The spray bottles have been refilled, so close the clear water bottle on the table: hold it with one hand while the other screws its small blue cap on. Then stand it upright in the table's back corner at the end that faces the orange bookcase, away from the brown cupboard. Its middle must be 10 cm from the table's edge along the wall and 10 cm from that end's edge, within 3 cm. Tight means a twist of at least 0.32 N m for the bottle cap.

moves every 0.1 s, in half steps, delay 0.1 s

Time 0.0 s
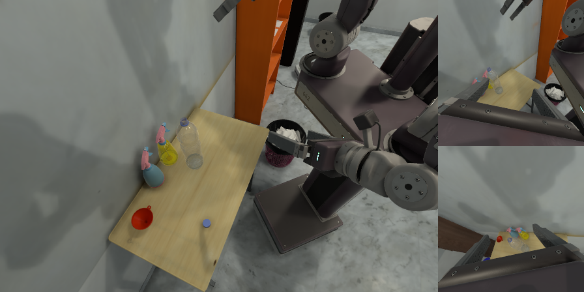C555 R492586432423558474497537593110e584521407 L537611335458552574590534527110e595525309

hold
R500504500 L500506500
R500518500e500518500 L500520500e498518499
R501536498e500536500 L500534500e500536500
R501544498e501546498 L500542500e502544501
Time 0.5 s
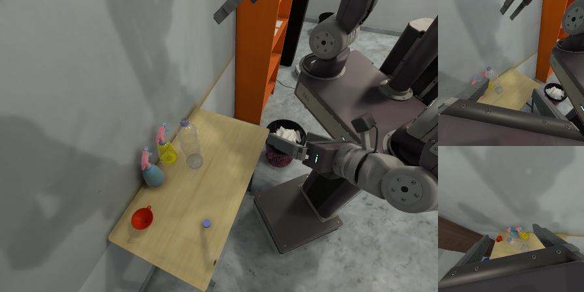C555 R492590432423558474497537593110e584524407 L537615335458552574590534527110e594529309

R500538500e501544498 L501540498e503542503
R500526500e502534499 L502528499e503532503
hold
L500500500
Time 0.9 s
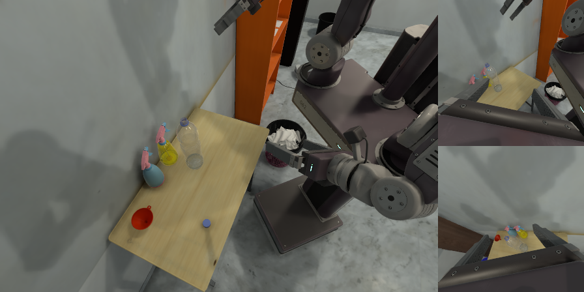C555 R491596432423558474497537593110e584531407 L537621335458552574590534527110e595535309

R502500501
hold
hold
hold
hold
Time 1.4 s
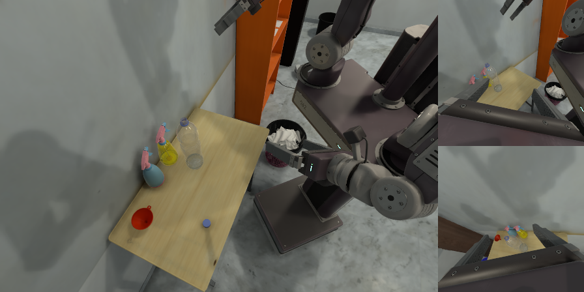C555 R492596432423558474497537593110e584531407 L537621335458552574590534527110e595535309

hold
R494504490498496501500 L493516494501496498500
R485512479497490503500 L483532487501492496497
R476520466494482507500 L467554476500486494500
R468526458491476510500 L455570467498480491486
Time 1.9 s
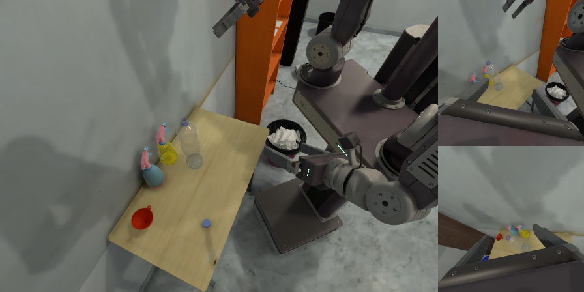C555 R489598428423555467489539591110e581531411 L534627332456553572589532531110e590538305

R460532449488472513500 L449584461499474487500
R455538444489472518500 L445590458500470485476
R455544440488474522500 L446592456499466483500
R455552440489476524500 L446592456497464482467
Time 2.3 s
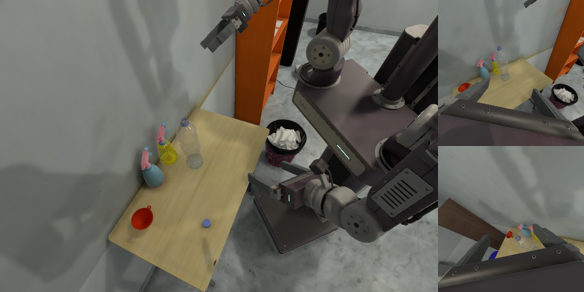C555 R480606417426543448467544584110e566532423 L523646324448558563584523549086e577547296

R454562443491480526500 L448588456497462482500
R456572448495486526500 L452586457499462483491
R462582456500494523500 L453584460499462483500
R471590461507500521500 L453584462499464483490
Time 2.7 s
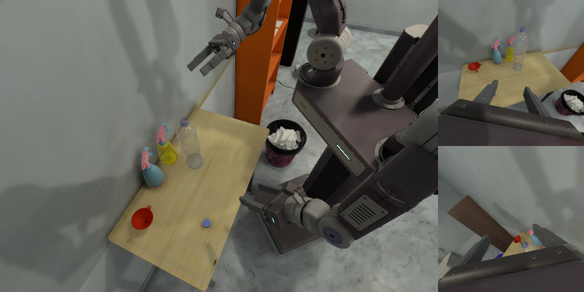C555 R471621406426528439451540578110e544543434 L512664316441565549572513569067e566559292

R482596468512504518500 L453584466499464483500
R491600473515506514500 L454584471498462485500
R502604478520506510500 L453586474496462484500
R509606482523506506500 L452590480497462482500
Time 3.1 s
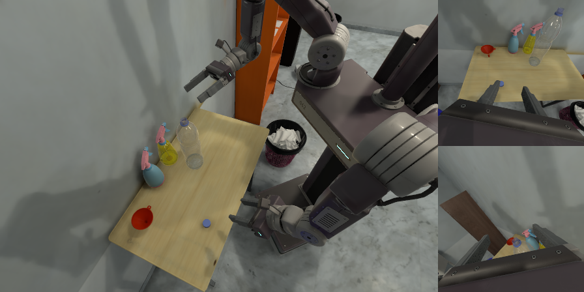C555 R468642400421526444450526583110e526560436 L502682310439572533554506584057e556571294

R516604486526504503500 L449594490499464483500
R524602488529504502500 L449596498498464485500
R529590492529502500500 L450598507498466485500
R529576494525502499500 L453594514499470487500
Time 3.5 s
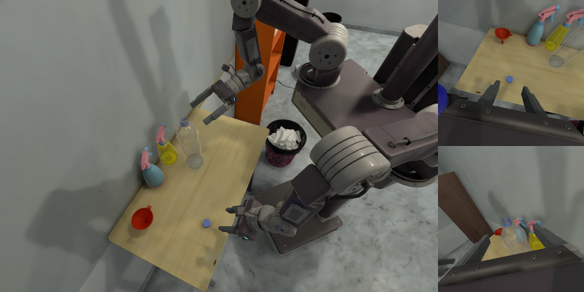C555 R472663398419535452452509587110e515577434 L492703309443580519532501595057e547587302

R524556496519500497500 L457584521498476491500
R519538497513500497500 L463572523498482493500
R511516499 L471552521
R507504498502500499500 L481532515
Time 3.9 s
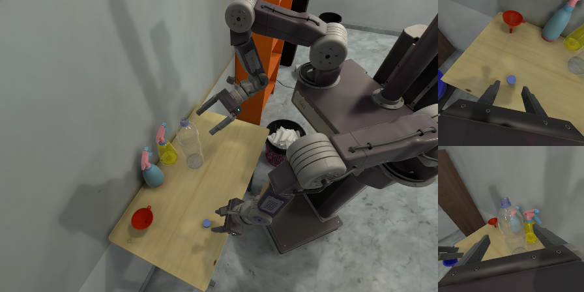C555 R475672397420540456452501588110e513584432 L484719314446583511520500598057e543602310

L492514508
hold
hold
hold
hold
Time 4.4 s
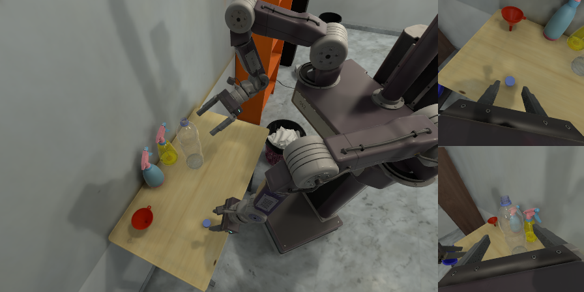C555 R475672397420541456452500588110e513583432 L482721315445583511520500598057e542604311

hold
R502496499 L502496499
hold
hold
R504498499
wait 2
R493508494 L496510501
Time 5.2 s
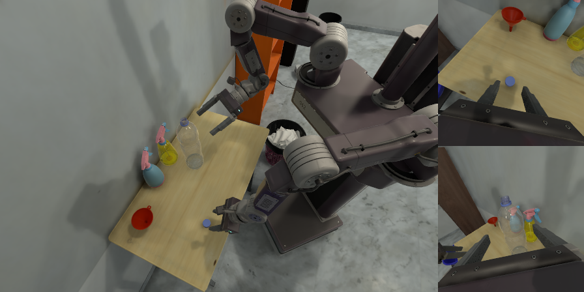C555 R475672397420541456452500588110e513583432 L483720315445583511520500598057e542604311

R480520488 L487522501
R466534482 L479538502
R453544476 L472544503
R442548469 L475542501
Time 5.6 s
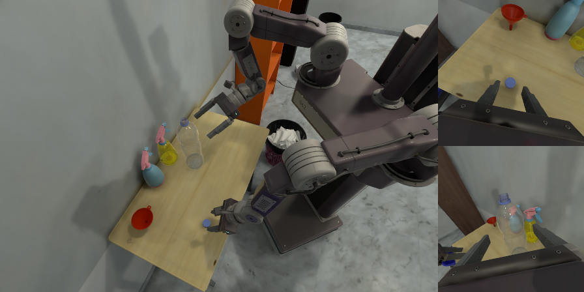C555 R471676395420541456452501588110e511586429 L480725315445583511520500598057e543610312

R437548466 L479532500
R443540467 L485524502
R452530472 L489516503499498502460
R464518480 L496508501500498500460
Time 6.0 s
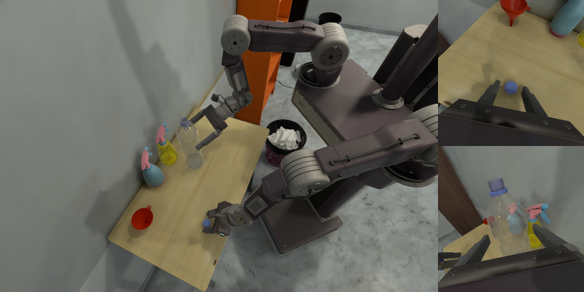C555 R457687388420541456452501588110e508596418 L474733316445583511520500598057e545622314

R477510485 L500500500500500500460
R490504493 L502498499500500500464
hold
hold
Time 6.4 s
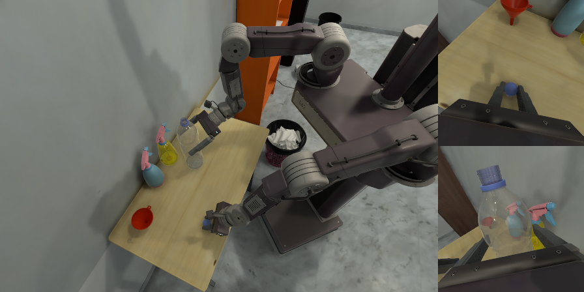C555 R452689385420541456452501588110e507598415 L474734316445583511519500598031e545623314

R502498501502500501496
hold
hold
R502498499500500500496
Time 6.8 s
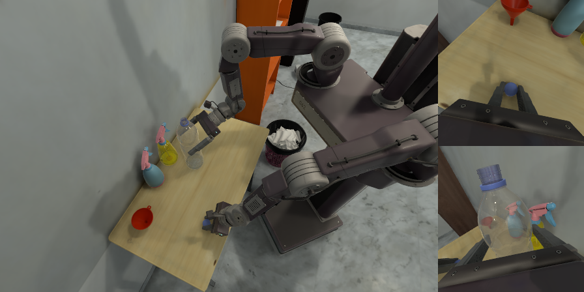C555 R452689385420541456452500588106e507598415 L474734316445583511519500598031e545623314

hold
R502498499500500500496
hold
R502498501500500500496
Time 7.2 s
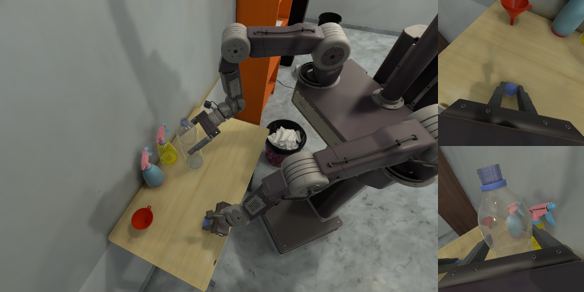C555 R452689385420541456452500588098e507598415 L474734316445583511519500598031e545623314

hold
R502498499499500502496
hold
R502498499500500500496
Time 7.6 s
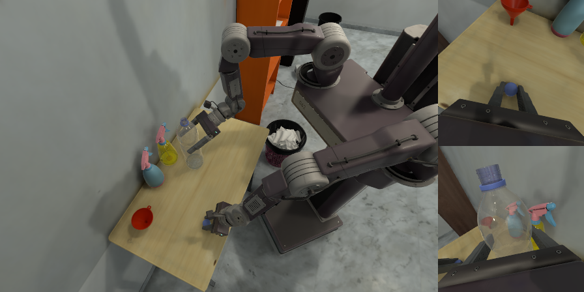C555 R452689385420541456452500588090e507598415 L474734316445583511519500598031e545623314

hold
R502498501500500500496
hold
R502498499500500500496
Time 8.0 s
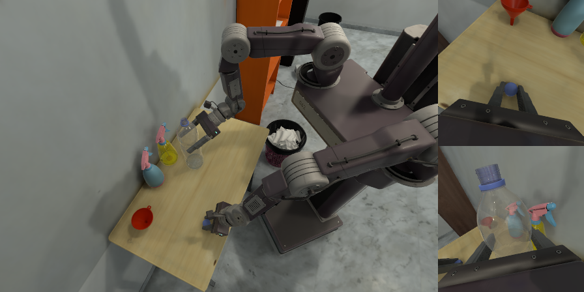C555 R452689385420541456452500588082e507598415 L474734316445583511519500598031e545623314

hold
R502496499500500500496
R502496499500500500506
R502498499500500500506
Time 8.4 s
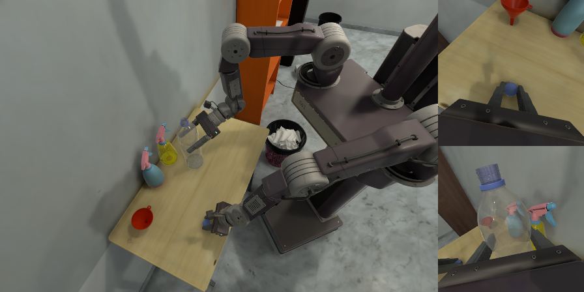C555 R452689385420541456452500588079e507598415 L474734316445583511519500598031e545623314

R502498499500500500506
R504498501500500500506
R504498501500500500506
R502498501500500500506
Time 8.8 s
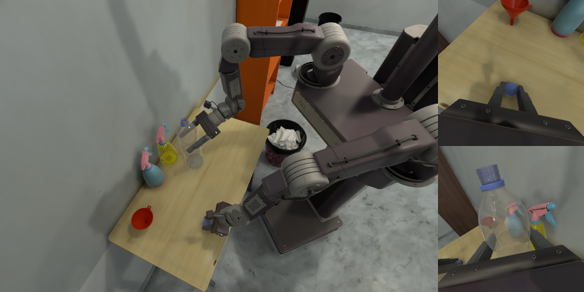C555 R452689385420541456452500588076e507598415 L474734316445583511519500598031e545623314

R502498499500500500506
L504498501
R502498499499500502506 L506498502
hold
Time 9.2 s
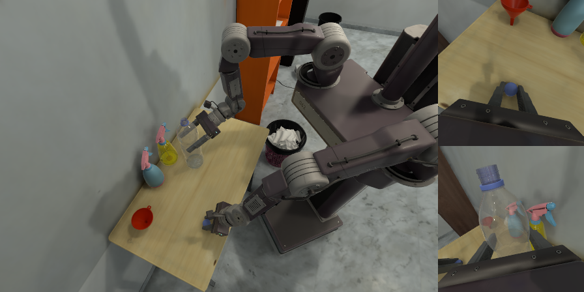C555 R452689385420541456452500588074e507598415 L474734316445583511519500598031e545623314

R502498499500500500506
hold
hold
R502498501500500500506
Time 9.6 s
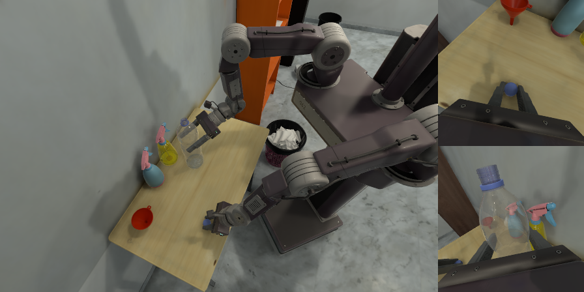C555 R452689385420541456452500588074e507598415 L474734316445583511519500598031e545623314

R504488499 L502490499
R509472498500498500500 L504474501
R529460494500490500500 L505450504
R561462490500480500500 L507428510500502500500
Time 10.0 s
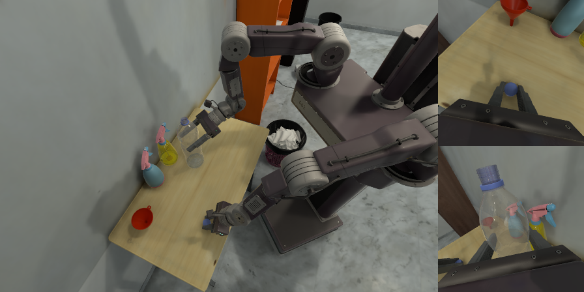C555 R454686385420541455451500587073e508593416 L474731316445583511519500598031e543617314

R591472486499472502506 L511410520500506500500
R608484485499464502500 L514400531500508500500
R615494482499460502500 L514398539502510501500
R619498481500460500500 L515398544502514501500
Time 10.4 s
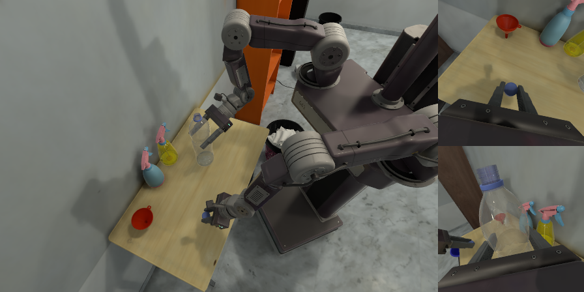C555 R472682382431541440435500576073e510591427 L475712320445583512523501597031e542596316

R611506481498466499500 L515398544501516498500
R598520484498474499500 L515398544501516498500
R570532488500482500500 L515398542501516498500
R539536494 L515398542502518501500
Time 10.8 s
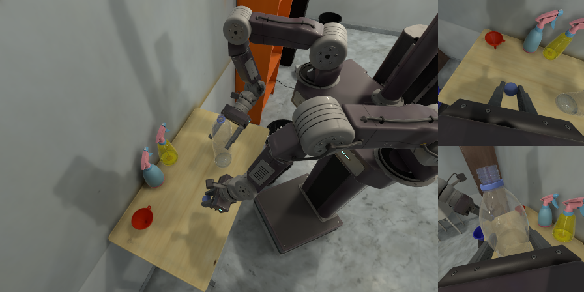C555 R493684379445540427420500560073e511598436 L478691329447583518533501595031e546577320

R515528498 L515398542502518501500
L517398544502518501500
L517398544501518498500
L517400544501518498500
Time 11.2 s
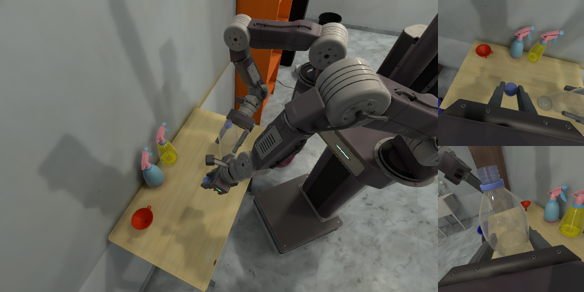C555 R495689379447541426419500558073e512601437 L480670338449582525544500590031e554561323

R502498499 L519404551500518500500
L521412560500516500500
L523424573500516500500
L526438586501516498500
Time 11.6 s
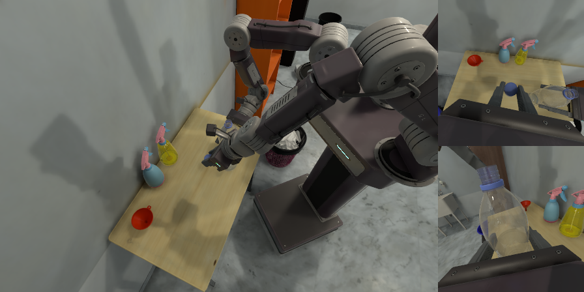C555 R496689379447541426419500558073e511602437 L483651349452583530554501584031e563550328

L529458595502514499500
L530478602502512501500
L532492602502510501500
L530498600500508500500
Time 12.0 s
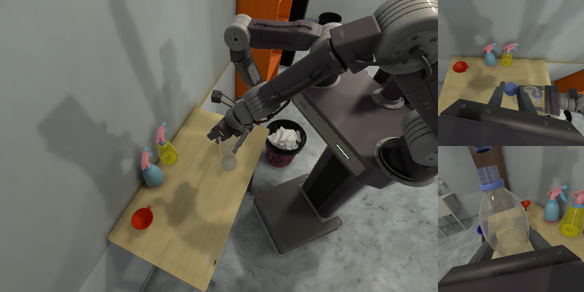C555 R495689379447541426419500558073e511602437 L489645370456583534562500579031e568548336

L527502589
L522506570
L514510546
L508514523
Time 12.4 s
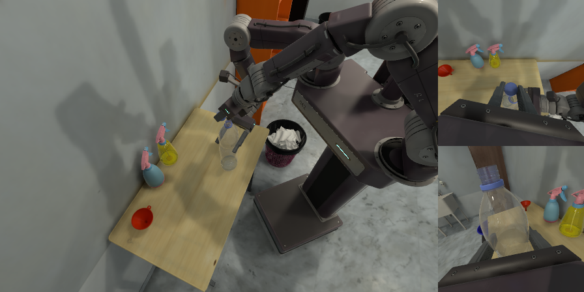C555 R496689379447541426419500558073e511602437 L493646385457583535564500577031e569549343

L504516507
L504514501
L504508499
hold
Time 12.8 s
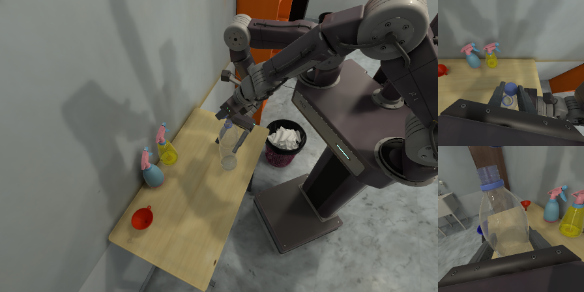C555 R495689379447541426419500558073e511601437 L494649389457583536564500577031e567550345

L503500497
hold
hold
hold
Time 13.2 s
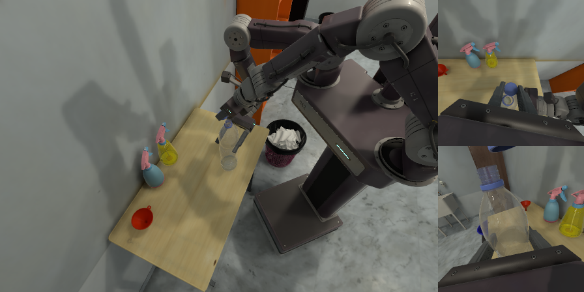C555 R496689379447541426419500558073e511601437 L494649389457583536564500577031e567551345

hold
L515502490
L528504481
L529504479
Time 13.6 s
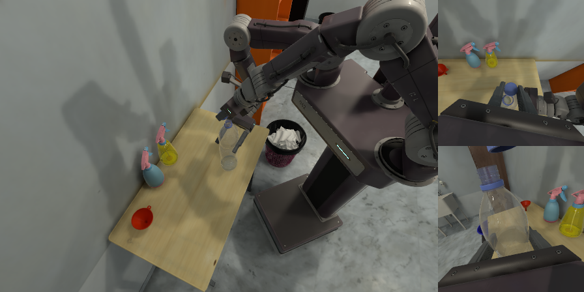C555 R495689379447541426419500558073e511601437 L495650387457583536564500577031e568549344

L524504482
L513508489
L505508495
L502510499
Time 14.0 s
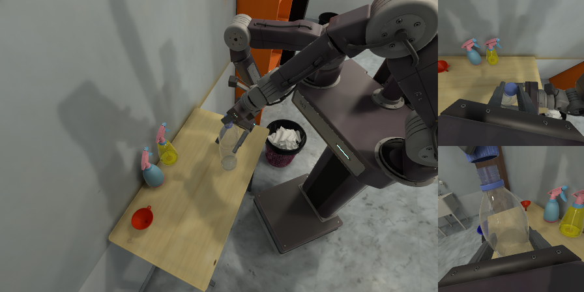C555 R496689379447541426419500558073e511601437 L499651385457583536564500577031e569549343

L502508499
L504508499
L504506499
L502504499
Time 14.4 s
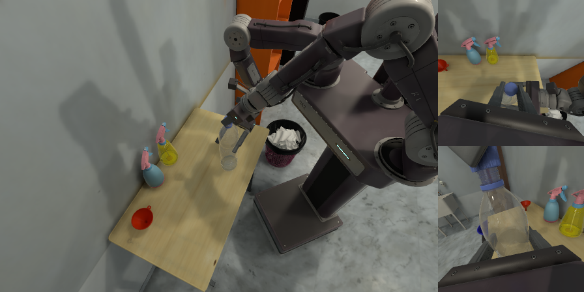C555 R495689379447541426419500558073e511601437 L499653385457583536564500577031e568549344

hold
hold
hold
L504502499
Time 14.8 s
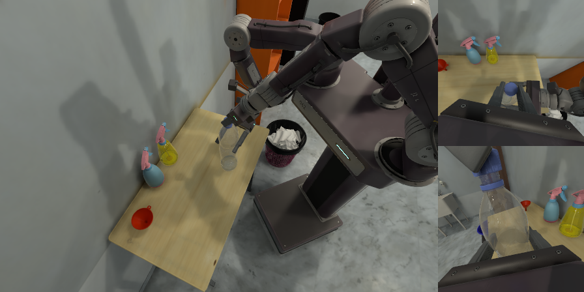C555 R496689379447541426419500558073e511601437 L499654385457583536564500577031e568550344

L504506499
L502506499
L502504499500500500514
hold
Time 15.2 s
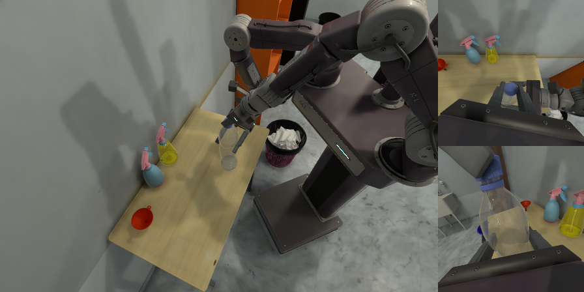C555 R495689379447541426419500558073e511601437 L499655385457583536564500577031e567550344

hold
hold
L504498499
L506498502499502496500
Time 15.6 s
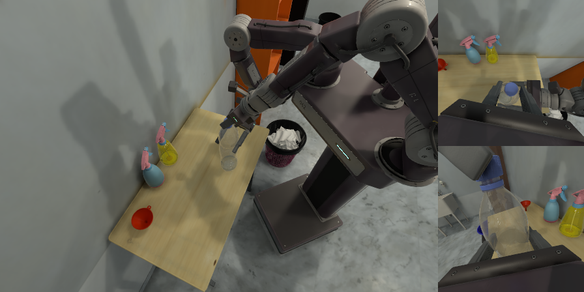C555 R495689379447541426419500558073e511602437 L499655385457583536564500577045e567550344

L504500501494500492500
L502500499492500492500
L502500501491500489500
L506502500486500482500
